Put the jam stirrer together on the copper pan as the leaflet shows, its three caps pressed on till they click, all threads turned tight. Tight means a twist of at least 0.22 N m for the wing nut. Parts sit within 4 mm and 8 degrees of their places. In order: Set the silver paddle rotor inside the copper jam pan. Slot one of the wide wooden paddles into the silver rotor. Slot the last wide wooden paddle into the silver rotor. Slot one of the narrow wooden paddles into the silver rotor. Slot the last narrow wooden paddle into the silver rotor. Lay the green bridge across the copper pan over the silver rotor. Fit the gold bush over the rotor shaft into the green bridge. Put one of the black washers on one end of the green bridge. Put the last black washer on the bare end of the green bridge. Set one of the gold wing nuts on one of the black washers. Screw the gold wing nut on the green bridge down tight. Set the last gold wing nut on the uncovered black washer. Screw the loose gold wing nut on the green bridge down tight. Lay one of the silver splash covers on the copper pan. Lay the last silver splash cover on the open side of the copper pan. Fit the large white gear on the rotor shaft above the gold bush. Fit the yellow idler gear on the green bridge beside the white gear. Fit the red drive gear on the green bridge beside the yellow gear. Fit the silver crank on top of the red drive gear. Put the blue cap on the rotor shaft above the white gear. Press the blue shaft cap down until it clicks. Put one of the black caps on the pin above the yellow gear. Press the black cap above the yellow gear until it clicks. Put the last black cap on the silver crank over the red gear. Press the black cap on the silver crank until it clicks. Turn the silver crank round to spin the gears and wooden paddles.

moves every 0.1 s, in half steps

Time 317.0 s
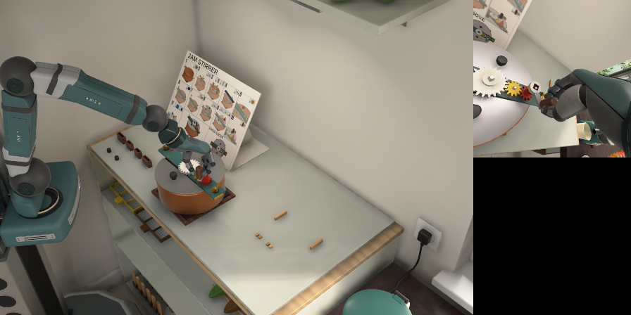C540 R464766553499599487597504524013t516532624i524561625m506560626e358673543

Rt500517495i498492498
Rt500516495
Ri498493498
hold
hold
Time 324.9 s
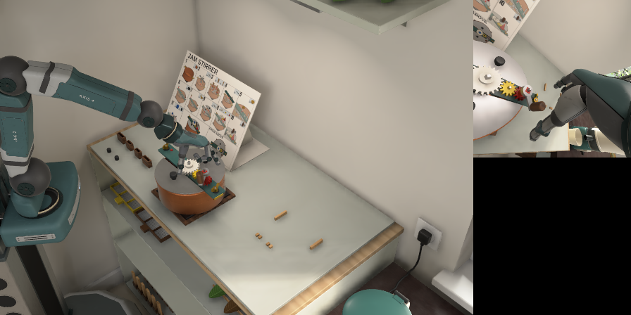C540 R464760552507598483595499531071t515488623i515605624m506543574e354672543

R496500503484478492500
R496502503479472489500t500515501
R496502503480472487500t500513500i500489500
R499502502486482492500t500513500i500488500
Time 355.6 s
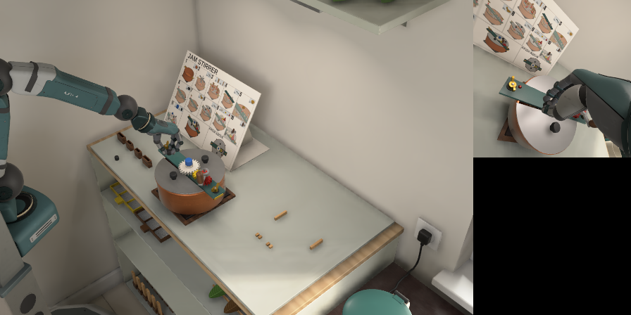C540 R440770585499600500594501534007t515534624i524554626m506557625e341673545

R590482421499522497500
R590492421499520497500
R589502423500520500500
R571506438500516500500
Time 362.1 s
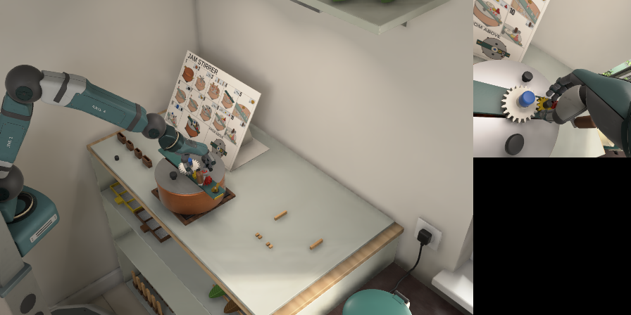C540 R461779570501600500598498520032t515523625i524570625m506570625e360680545

hold
Rt500506500i500496500m500495500
hold
Rt500506500i500496500m500495500
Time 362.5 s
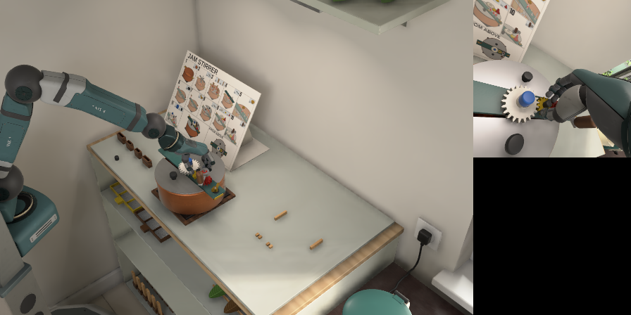C540 R461778570502600500598498520023t515528625i524567625m506566625e360680545

Rt500505500i500496500m500495500
Rt500505500i500496500m500495500
Rt500505500i500496500m500495500
Rt500505500i500495500m500495500
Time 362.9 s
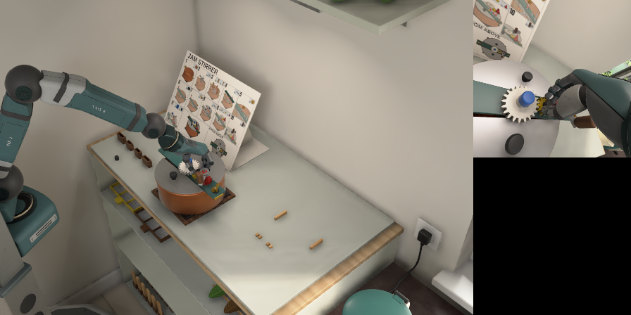C540 R461778570502600500598498520014t515533625i524562625m506561625e360680545

Rt500500499i500495500m500495500
Rt500500499i500495500m500495500
Ri500495500m500500499
Ri500495500m500500499
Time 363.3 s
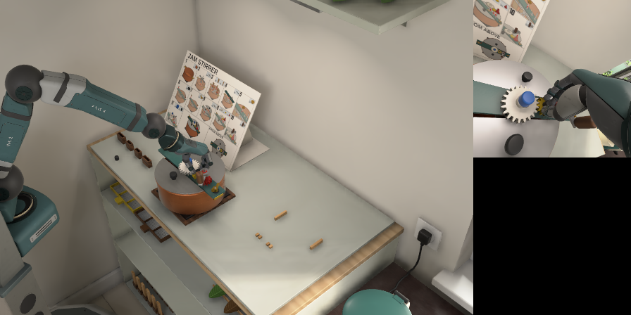C540 R461778570502600500598498520010t515532624i524557626m506558625e360680545

Rt500502500i500499500m500498499
Rt501506499i499499499m500495499
Rt501505499m500496499
Rt500505499i499498499m500496499
R500498500
R500496500
R500496500
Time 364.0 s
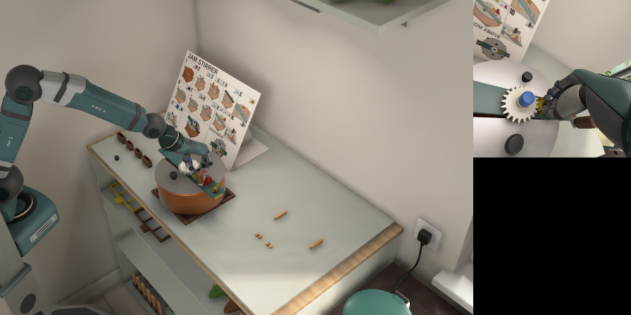C540 R461778570501600500598498520009t515533625i524557625m506557626e360680545

hold
Rt500506498
Ri499497499
Rt500505499m500497499
Rt500501500i500499500m500499500
Rt500499500i500501500m500501500
Rt500497500i500504500m500503500
Rt500495500i500506500m500505500
Rt500489500i500512500m500514499
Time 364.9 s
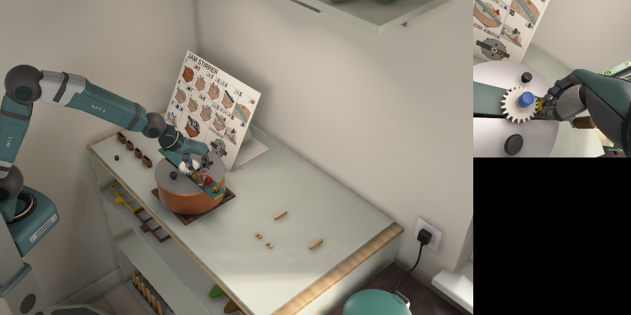C540 R461778570502600500598498520015t515530625i524560625m506560626e359680545

Rt500493500m500511499
hold
Ri500502500m500501500
hold
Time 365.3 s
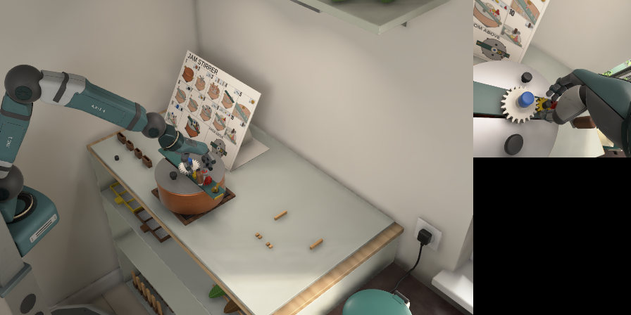C540 R461778570502600500598498520032t515523625i524570626m506570625e359680545

R496494503
R484466512500496500500
R467442523500494500500
R442450542500488500500
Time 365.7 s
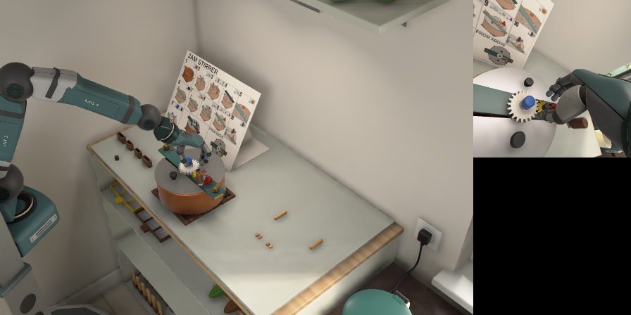C540 R457770573502600500597498523032t515523625i524570626m506570625e355677545

R422478558499484502500
R412502567499480502500
R412510569500480500500
R412516569502480501500
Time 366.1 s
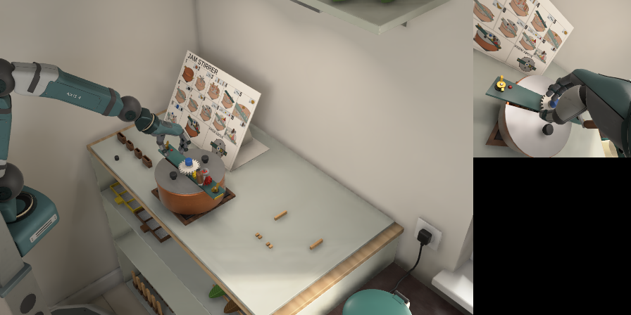C540 R439770586502600500593498536031t515523625i524570626m506570625e343674545

R411518570501480503500
R411522570501478503500
R412524569499476502500
R414534568499476502500
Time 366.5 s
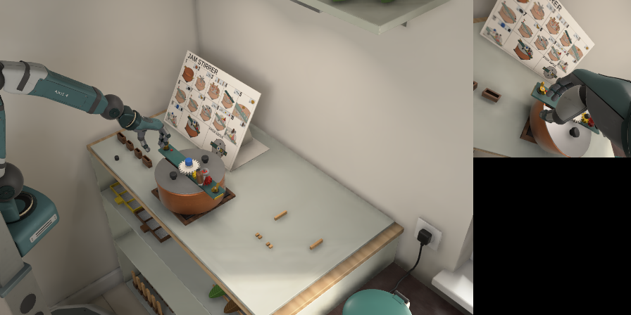C540 R422775598501600500586499550031t515523625i524570626m506570625e336672545

R417544567499476502500
R418552565502476501500
R418554565502476501500
R417556562501476503500
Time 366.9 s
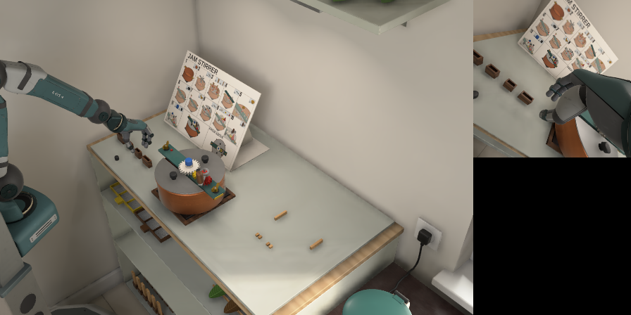C540 R406785611501600500577499564031t515523625i524570626m506570625e336673548

R419556563501476503500
R419554563502474501500
R417554562500474500500
R417554562499474502500
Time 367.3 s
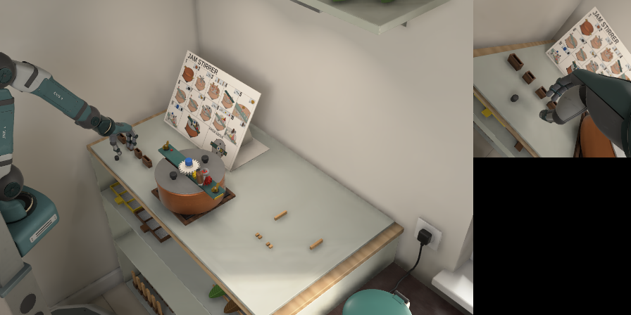C540 R390796622501600500564500577031t515523625i524570626m506570625e338674555

R421552560501476503500
R446534542502484501500
R476514519
hold
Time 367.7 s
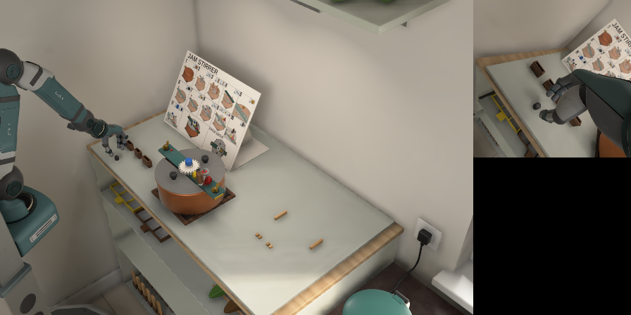C540 R381802629500600500557500582031t515523625i524570626m506570625e340677562

hold
hold
hold
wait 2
R499500502
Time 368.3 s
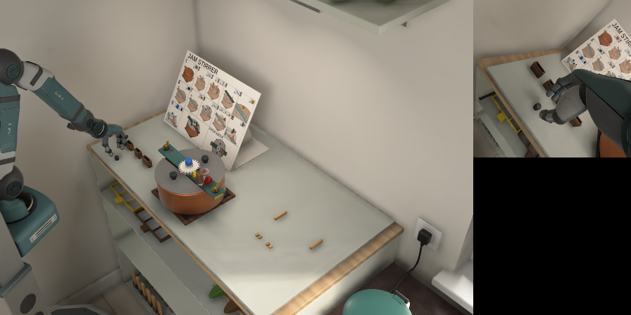C540 R381802629500600500557500582031t515523625i524570626m506570625e340677562

hold
R500500500
hold
R497512501
R494534503500498500500
R493546505
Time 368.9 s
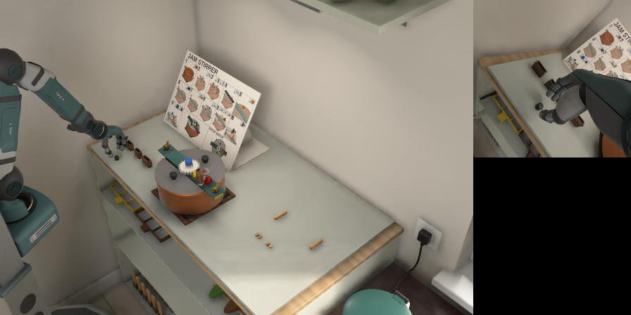C540 R381805629500600500556500583031t515523625i524570626m506570625e341678565

R495542504
R497526501
hold
R500502500
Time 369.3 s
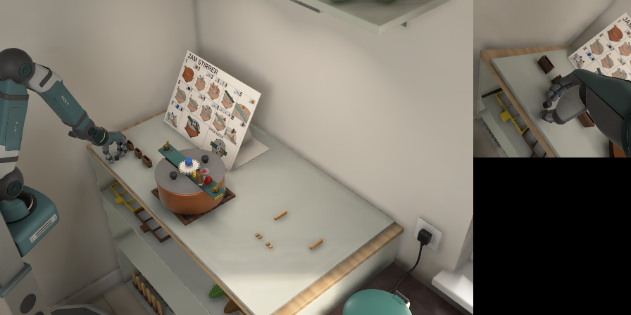C540 R380811630500600500556500583031t515523625i524570626m506570625e344680570

hold
hold
Rt500506500i500495500m500495500
hold
Rt500506500i500494500m500495500
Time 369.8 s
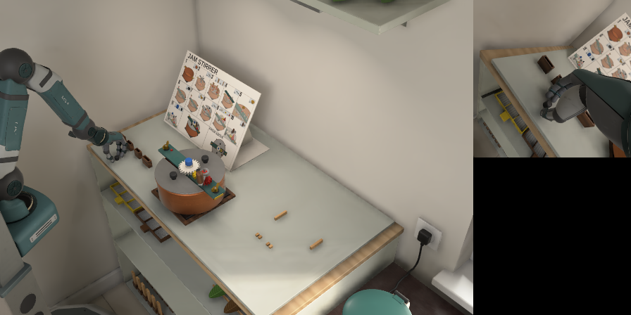C540 R380811630500600500556500583023t515528625i524566626m506566625e344680570

Rt500505500i500494500m500495500
Rt500505500i500494500m500495500
Rt500505500i500494500m500495500
Rt500505500i500494500m500495500
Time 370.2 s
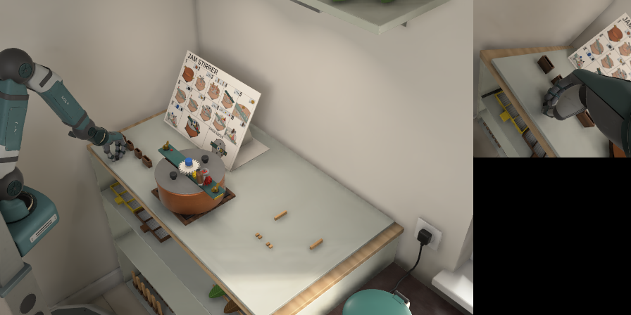C540 R380811630500600500556500583012t515533625i524559626m506560625e344680570

Rt500505500i500494500m500495500
Rt500501500m500499500
Rt500506498i499497499m500498499
Rt501512496i499496498m500496498
